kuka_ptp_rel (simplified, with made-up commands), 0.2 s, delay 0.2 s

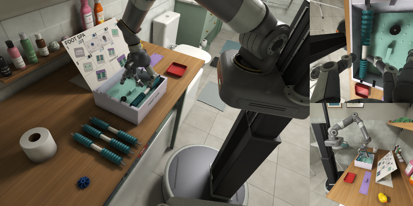R joints -31 55 -50 112 30 71 -50, 472 -53 140, -29 10 -95, 90 -30 -31, 28, tips 0 -27 176, 30 125 157, 0 24 178, -30 123 158. Torso joints 921. Base. Camera 317 683 731, 10 -71 -69, -98 -19 6

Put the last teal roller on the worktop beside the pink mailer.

PTP_REL {A1 0.94, A2 1.59, A3 1.33, A4 -0.52, A5 1.73, A6 -1.43, A7 -0.22}
GRIP(28.2)
